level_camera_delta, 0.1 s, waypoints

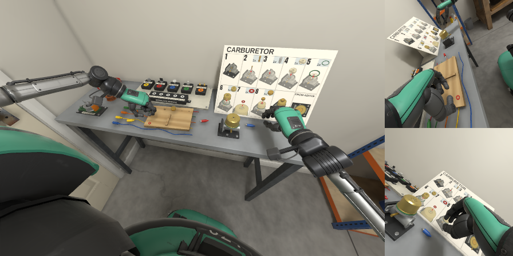R 267 361 334, -3 75 66, -5 -66 75, 8, tips 15 35 124, 21 58 125, 4 58 125, -12 59 122, -28 61 110. L -220 405 412, 3 100 1, -99 3 -12, 8, tips 17 -31 106, 18 -63 108, 6 -43 74, -10 -40 66, -21 -39 60. Base. Head 21 45. Camera 466, -3 77 64, 100 3 0

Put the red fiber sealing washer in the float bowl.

R500499500500500499501t500499500i500500500m500500499r500500500 L500503500500500500499t500500499i499500500m500501501r500500500l500500500 B500500500 E498497
